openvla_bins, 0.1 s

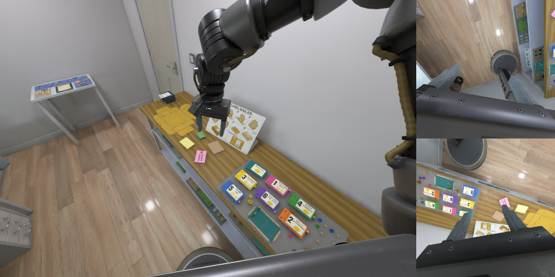R 10 -31 498, 0 70 72, -95 -23 22, 71. L -501 59 288, 0 70 72, 99 -9 8, 110. Base. Head -7 46. Camera 818, 0 -70 -72

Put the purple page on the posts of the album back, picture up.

140 139 136 128 146 147 165 128 128 128 128 128 128 255 128 128 128 128 128
